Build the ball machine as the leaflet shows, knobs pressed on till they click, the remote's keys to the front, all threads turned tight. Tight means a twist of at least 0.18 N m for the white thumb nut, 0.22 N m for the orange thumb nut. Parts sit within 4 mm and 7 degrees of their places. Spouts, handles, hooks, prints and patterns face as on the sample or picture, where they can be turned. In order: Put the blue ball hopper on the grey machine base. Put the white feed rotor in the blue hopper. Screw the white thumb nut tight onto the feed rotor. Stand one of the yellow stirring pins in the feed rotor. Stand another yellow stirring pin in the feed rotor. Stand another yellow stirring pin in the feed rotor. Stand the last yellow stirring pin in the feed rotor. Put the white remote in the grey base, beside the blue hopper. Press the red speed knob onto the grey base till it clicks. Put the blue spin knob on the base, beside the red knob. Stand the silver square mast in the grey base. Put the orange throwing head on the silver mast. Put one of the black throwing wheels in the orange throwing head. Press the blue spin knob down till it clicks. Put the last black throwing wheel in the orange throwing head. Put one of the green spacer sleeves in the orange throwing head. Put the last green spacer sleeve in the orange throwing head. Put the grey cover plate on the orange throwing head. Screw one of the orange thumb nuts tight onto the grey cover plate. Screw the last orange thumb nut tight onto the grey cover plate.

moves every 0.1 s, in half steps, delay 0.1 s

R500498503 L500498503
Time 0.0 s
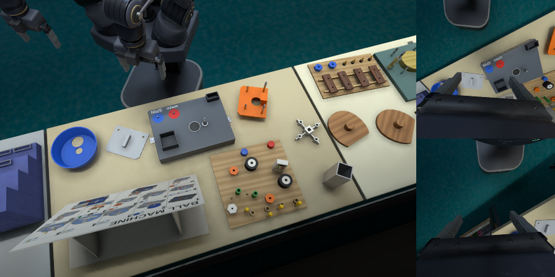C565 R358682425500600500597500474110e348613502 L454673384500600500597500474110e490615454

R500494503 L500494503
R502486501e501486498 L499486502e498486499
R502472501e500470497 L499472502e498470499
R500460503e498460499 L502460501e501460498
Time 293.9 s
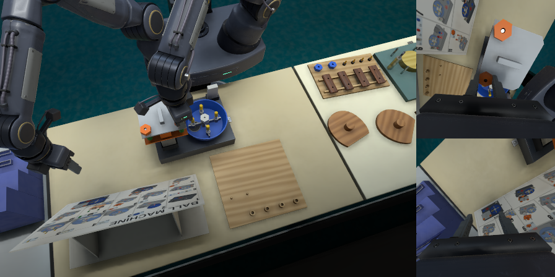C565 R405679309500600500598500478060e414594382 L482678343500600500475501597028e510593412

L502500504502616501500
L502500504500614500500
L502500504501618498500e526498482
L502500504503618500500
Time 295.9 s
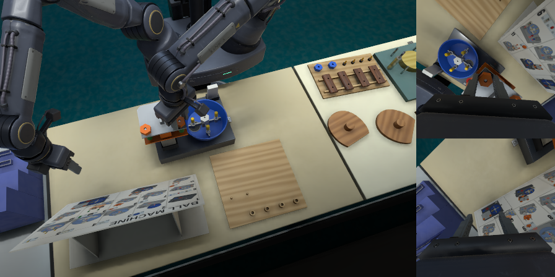C565 R405679309500600500598500478060e414594382 L482679343500600499421500439034e541598391

L501500506503612500500
L502500504503570500497
L503500502500528500497
L500500503500506500500
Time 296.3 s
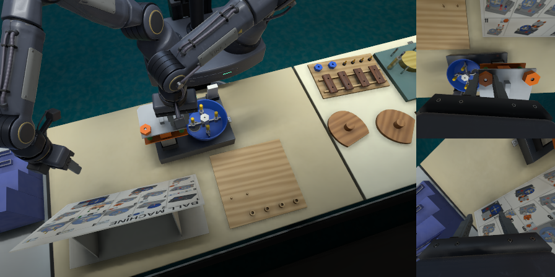C565 R405679309500600500598500478060e414594382 L482679343500600500401500488030e544600388

hold
hold
hold
L502500504500502500510
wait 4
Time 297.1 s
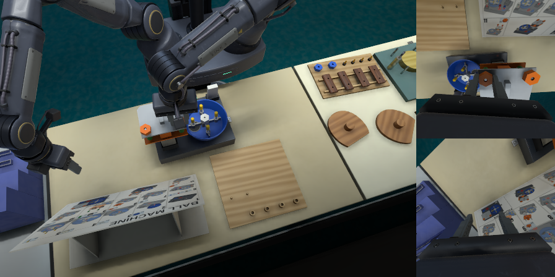C565 R405679309500600500598500478060e414594382 L482679344501600500401501488040e543601388

L502498501
L502498501500474500500
L502498501500428500500
L500498503499394502500
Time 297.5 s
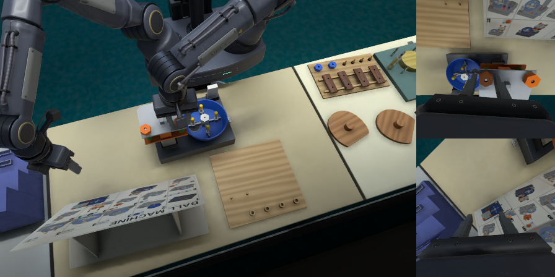C565 R405679309500600500598500478060e414594382 L482679343501600501406501466040e542600389

L500498503500382500500
L500498503500380500500
L502498501498384499500
L503498502498386499500
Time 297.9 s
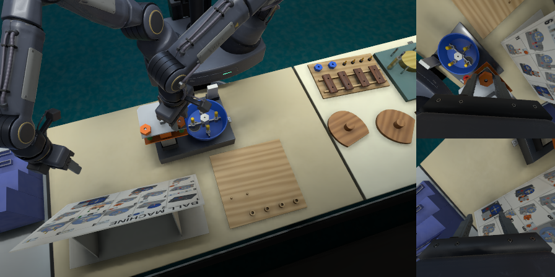C565 R405679309500600500598500478060e414594382 L482679343500600500467500406040e537596393

L502498504500384500500
L500498503500382500500
L502498501500380500500
L502498501499380502500
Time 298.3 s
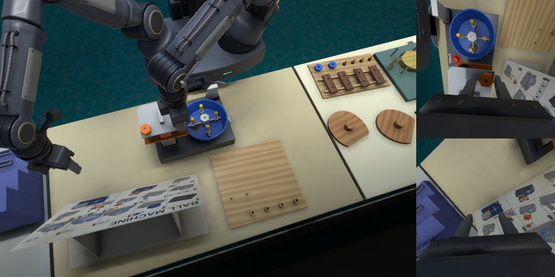C565 R405679309500600500598500478060e414594382 L482679343500600501550500414040e532594398

L500498503500382500500e466492522
L500500503500384500500
L500500503500384500500
L503498502500384500500
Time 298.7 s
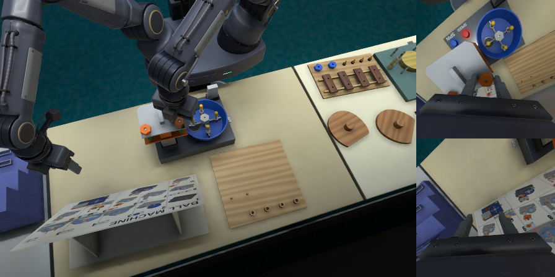C565 R405679309500600500598500478060e414594382 L482679343500600500598500482040e526592402

L503498502500380500500
L500498503500382500500
L500500503498384499500
L502500501498382499500
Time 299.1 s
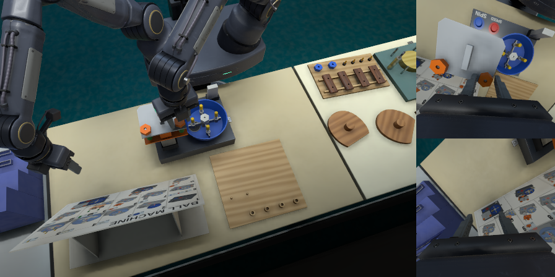C565 R405679309500600500598500478060e414594382 L482679343500600500568500573040e519591407

L502500504500384500500
L502498504500384500500
L502498504500382500500
L502498501500384500500
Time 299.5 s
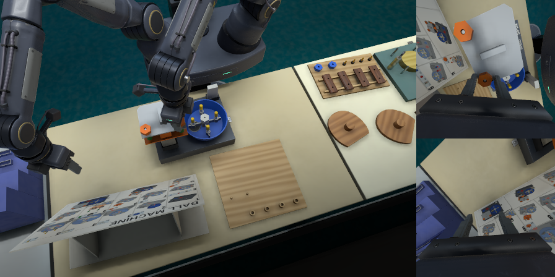C565 R405679309500600500598500478060e414594382 L482679343500600500489500599040e512592411

L502500501500382500500
L502498501498408499460
L502498504498454499500
hold
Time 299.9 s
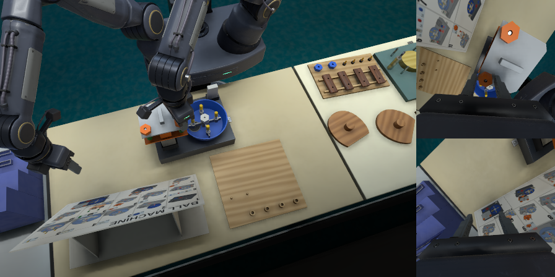C565 R405679309500600500598500478060e414594382 L482679343501600500440500580040e506594413

hold
hold
L500500503
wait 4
L500500503500542500507
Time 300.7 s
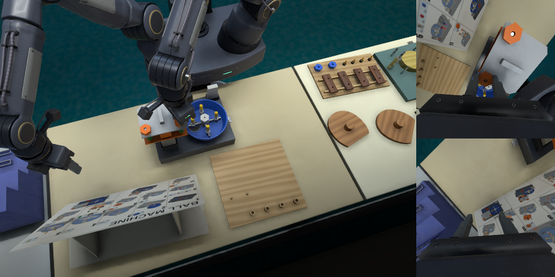C565 R405679309500600500598500478060e414594382 L482679343501600500440500580029e506594413

L500500503500584500500
L500500503500610500500e526494485
L500500503500612500500
L499500504502612501507
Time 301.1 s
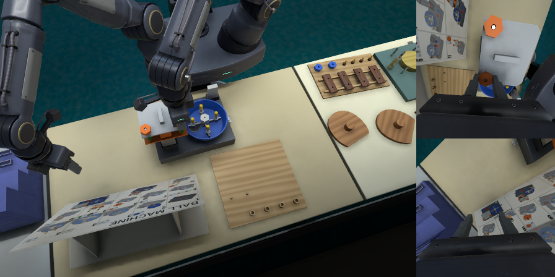C565 R405679309500600500598500478060e414594382 L482679343500600500490500600033e512593411

L499500504500612500507
L499500504500608500500
L499500504502606501507
L503498502502604501507
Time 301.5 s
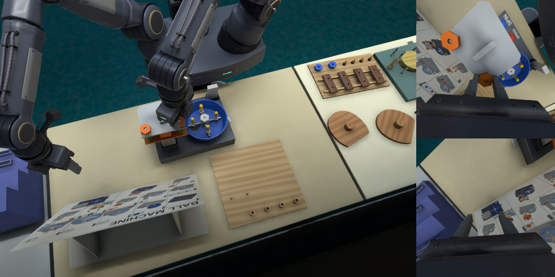C565 R405679309500600500598500478060e414594382 L482679343500600500564500577031e518592407

L503498502500604500507
L502498504500606500507
L502498504500608500500
L502500504500606500500
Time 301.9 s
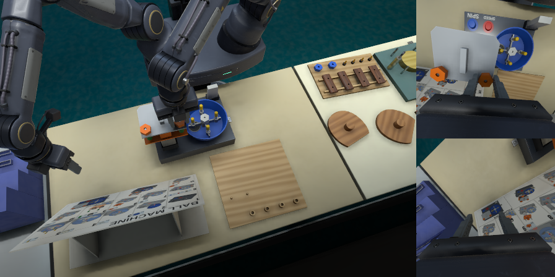C565 R405679309500600500598500478060e414594382 L482679343500600500599500513032e524592403

L500500503500600500507
L502498501500560500507
L500498500500522500507
hold
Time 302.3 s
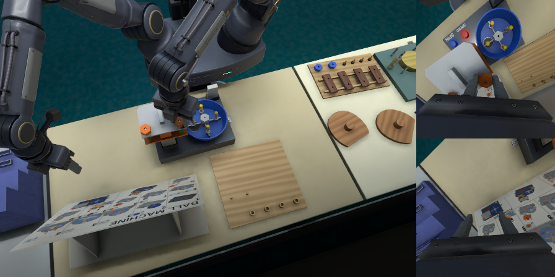C565 R405679309500600500598500478060e414594382 L482679343500600500591500459033e528592401

hold
hold
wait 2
L500498503499504502510
L500498503499504502509
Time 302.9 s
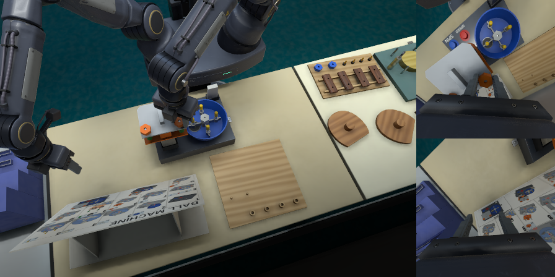C565 R405679309500600500598500478060e414594382 L482679343500600500591500458039e528592401

hold
hold
hold
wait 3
L498472506500498500500
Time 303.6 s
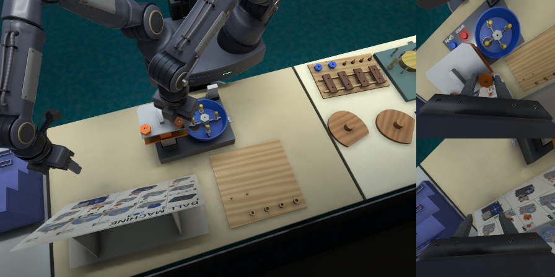C565 R405679309500600500598500478060e414594382 L482679343500600500590500457041e528592401

L493442512500492500500
L482420531500480500500
L469416549500468500500
L456422567500458500500
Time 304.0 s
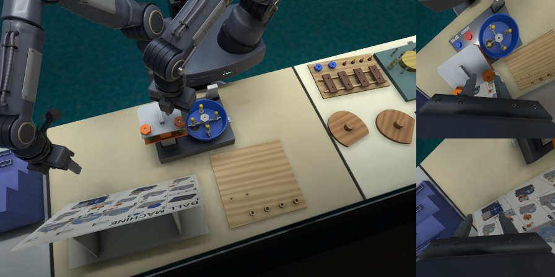C565 R405679309500600500598500478060e414594382 L478664349500600500595500470041e528588408

L448436576500450500500
L445446581500446500500
L444452583500446500500
L451452573500452500500
